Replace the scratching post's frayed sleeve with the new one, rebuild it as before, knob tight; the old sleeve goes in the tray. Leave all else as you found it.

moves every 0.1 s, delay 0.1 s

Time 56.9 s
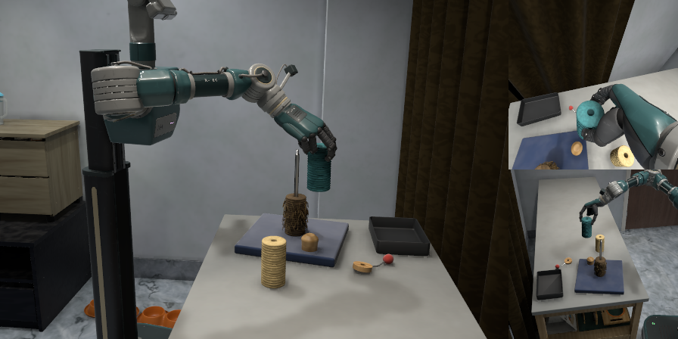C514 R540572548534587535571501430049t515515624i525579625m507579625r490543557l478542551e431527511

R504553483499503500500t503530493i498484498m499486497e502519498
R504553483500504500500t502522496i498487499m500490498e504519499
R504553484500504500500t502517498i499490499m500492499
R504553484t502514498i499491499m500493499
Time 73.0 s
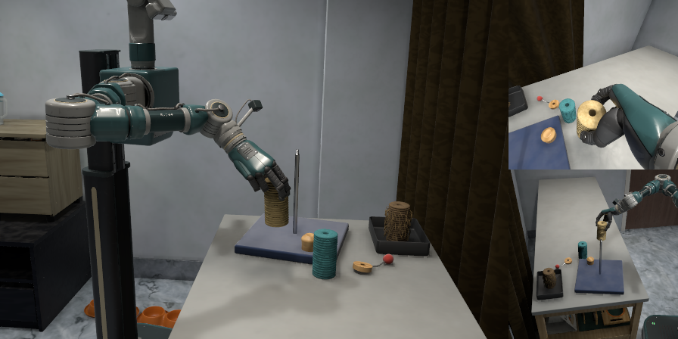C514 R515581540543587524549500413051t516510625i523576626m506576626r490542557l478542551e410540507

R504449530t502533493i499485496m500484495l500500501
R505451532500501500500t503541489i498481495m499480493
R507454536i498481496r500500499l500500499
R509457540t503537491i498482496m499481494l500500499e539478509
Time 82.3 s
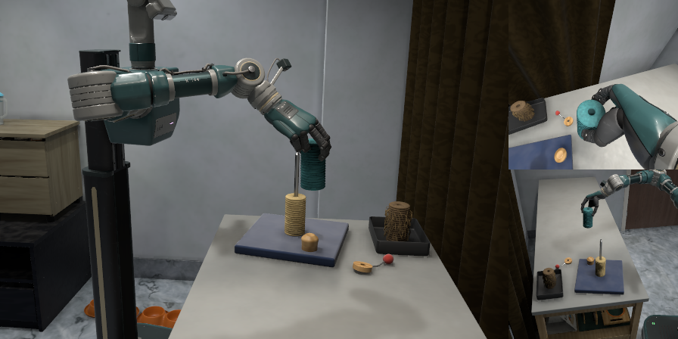C514 R534559535537586534567500426049t514514624i524578625m506578625r490543556l479542551e421528509

R491469548t503531493i498485498m500484496e512481506
R493478553500499500500t503524496i498489499m500488498l500500499e517481508
R494486556t502518497i499491499m500491498
R495491558500499500500t501513498i500493499m500492498
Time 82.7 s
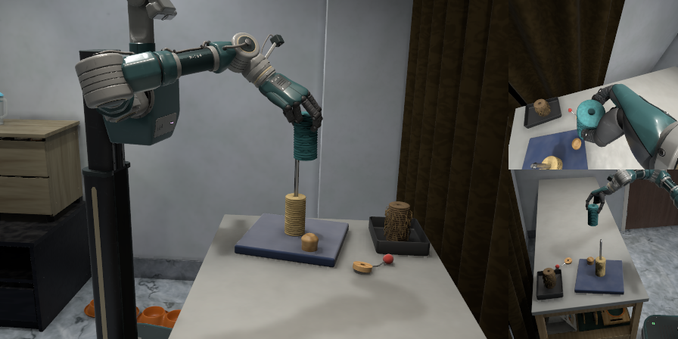C514 R531548557537587534569500427050t515514624i523579626m506579626r490543556l478542551e428519512

R496496559500499500500t501511499i500494500m500493499
R497500559t501517498i499491499m500491498l500500501e531482516
R497502554500499500500t502528495i498487498m500486497r500499501e530484517
R497502546t504541489i498481496m500481494e526486516
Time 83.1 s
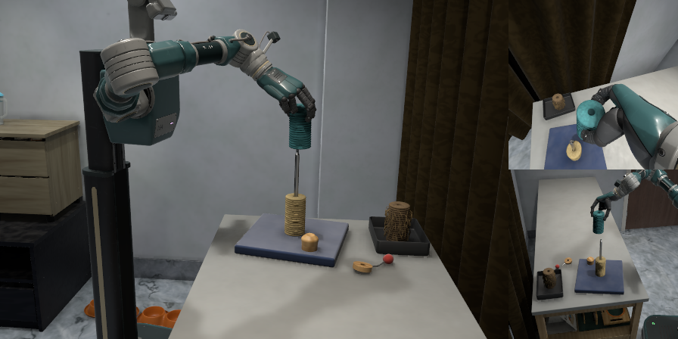C514 R530547579536587534569500428050t515513624i524578626m506578626r490543556l478542551e440512518

R497502531500499501500
R499500515t504539489m500481494r500501499
R499499504501499500500t503536490i498482496m500482494
Rt503532492i498484497m500484495
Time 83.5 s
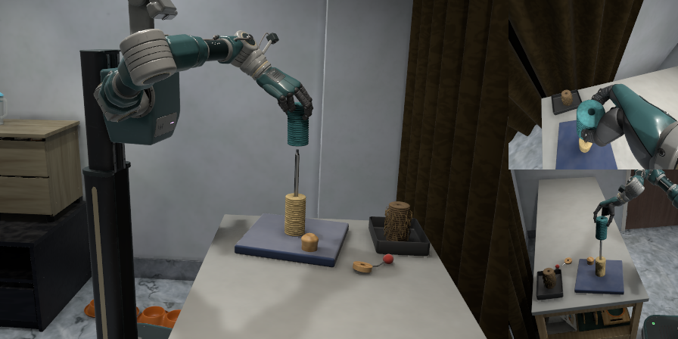C514 R529548587535587535570500428049t515514625i524578626m506578625r490543556l478542551e445510522

Rt502527494i499487497m500486496
R499500502499500500500t502521497i499490499m500490498
R500504503498500501500t501518498i499491499m500491498
R500508504497500502500t501517498i499492499
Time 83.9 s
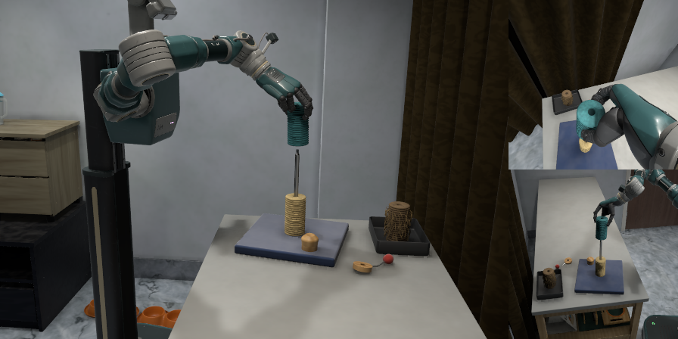C514 R529548587535587535570500429050t515513625i524578626m506578626r490543556l478542551e445510521

R499510503497500502500m500492498
R499509502t502523496i499490498m500489497
Rt503531494i498486498m500486496
Rt503536491i498483497m500483495
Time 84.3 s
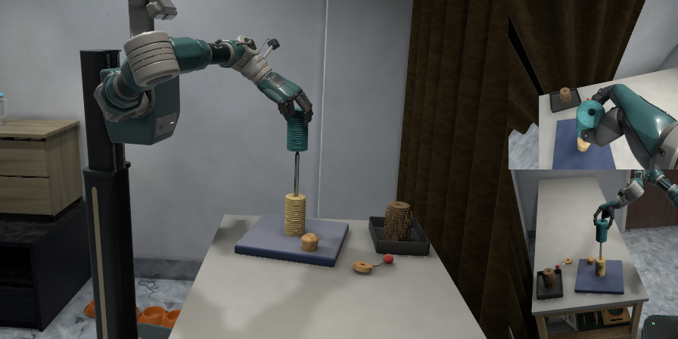C514 R529552587533589532570499429050t515513625i524578625m506578625r490543556l478542551e447511522

R499499502t504538489i498482496m500482494
Rt503537490
Rt503535491i498483497m500483495
R499508501t503532492i498484497m500484495
R499522501t502527494i499487498m500486496
R499539501t502523496i499489498m500489497e505516497
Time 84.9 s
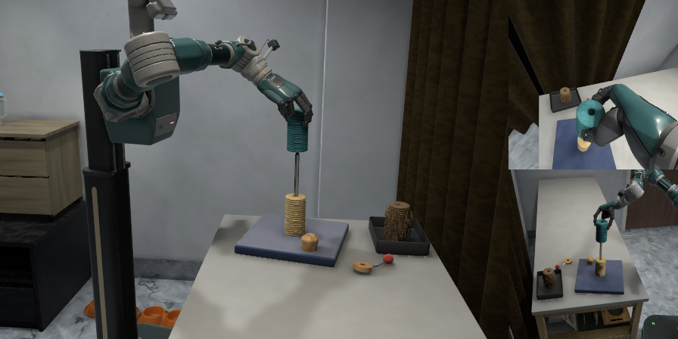C514 R529554588534589532570499429049t515514625i524578625m506578625r490543556l478542551e448512522

R499550502t502520497i499490499m500490498e508520498
R499553503t502518497i498491499m500491498e509522498
R499549502
R498540503t503522496i498488498m500488497
